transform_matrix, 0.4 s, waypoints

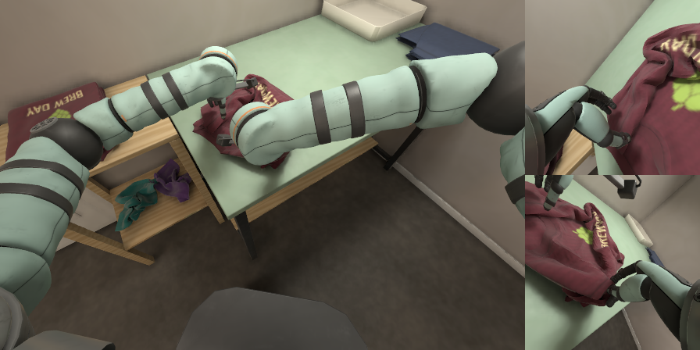R 500 39 75, 6 -2 -100, 96 -28 6, 0, tips 13 49 100, 18 58 105, 5 29 100. L 641 227 63, 3 4 -100, -77 -64 -5, 47, tips 12 -10 104, 18 -69 105, 3 -69 105. Base. Camera 182 14 477, 52 11 -85, 15 -99 -3
right matrix: 0.285 0.957 0.057 0.500 0.959 -0.284 -0.020 0.039 -0.003 0.061 -0.998 0.075; gripper: 0.000; thumb: 0.013 0.049 0.100; index: 0.018 0.058 0.105; middle: 0.005 0.029 0.100
left matrix: 0.638 -0.769 0.035 0.641 -0.770 -0.637 0.036 0.227 -0.006 -0.050 -0.999 0.063; gripper: 0.047; thumb: 0.012 -0.010 0.104; index: 0.018 -0.069 0.105; middle: 0.003 -0.069 0.105
base: 0.000 0.000 0.000

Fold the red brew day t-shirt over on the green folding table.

right thumb: 0.017 0.068 0.088; index: 0.017 0.039 0.099; middle: 0.004 0.028 0.099
left matrix: 0.638 -0.770 0.035 0.641 -0.770 -0.637 0.036 0.227 -0.006 -0.050 -0.999 0.053; thumb: 0.013 -0.010 0.104
